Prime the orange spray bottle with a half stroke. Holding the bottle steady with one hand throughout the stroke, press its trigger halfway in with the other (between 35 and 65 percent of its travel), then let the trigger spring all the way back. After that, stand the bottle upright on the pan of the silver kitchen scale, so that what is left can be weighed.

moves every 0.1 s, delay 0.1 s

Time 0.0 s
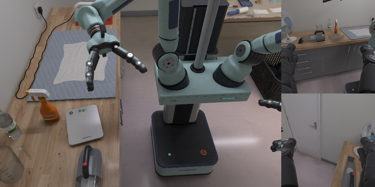C548 R480623384540524412409499459152t500408677i515590678m485590678e528580485 L616662365403521510510498600152t500592677i515409678m485409678e681605436

hold
R496502502501503499500t500504500i500497500m500497500
R490505506503506498500t500507500i500493500m500493500
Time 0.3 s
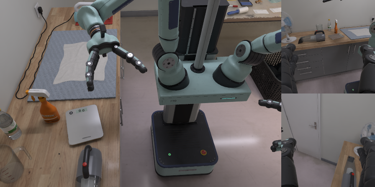C548 R479624384538525411408501461152t500411677i515588678m485588678e528580485 L616663365403521510510498600152t500592677i515409678m485409678e681605436

R484508509504511497500t500510500i500490500m500490500
R479511511505514497500t500510500i500490500m500490500
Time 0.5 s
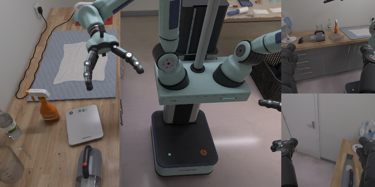C548 R476625386533526409406503466145t500415677i515583679m485583679e530580484 L616662365403521510510498600152t500592677i515409678m485409678e681605436

R476514513506516496500t500509499i500490499m500490499
R474514514507517496500t500507499i500490499m500490499
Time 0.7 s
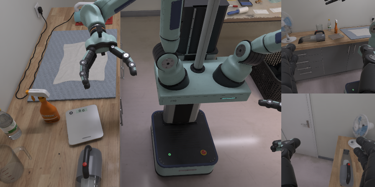C548 R471628388524529407403507477132t500422677i515576679m485576679e533580483 L616662365403521510510498600152t500592677i515409678m485409678e681605436

R474514514508517496500t500506500i500489500m500489500e519501485
R475513513507517496500t500506500i500489500m500489500
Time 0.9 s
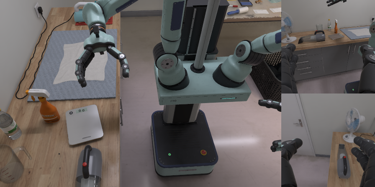C548 R464632392511535407401512493120t500426677i515568678m485568678e537580480 L616662365403521510510498600152t500592677i515409678m485409678e681605436

R475514512507517496500t500507500i500489500m500489500
R474514513507517496500t500508500i500489500m500489500
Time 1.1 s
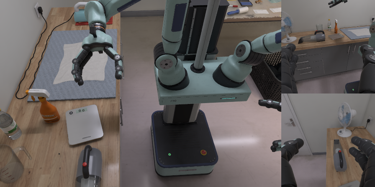C548 R460634393503538408401514502111t500430677i515563678m485563678e540581477 L616663365403521510510498600152t500592677i515409678m485409678e681605436

R474513513507517496500t500508500i500489500m500489500
R475513513507517496500t500508500i500488500m500488500e513503478
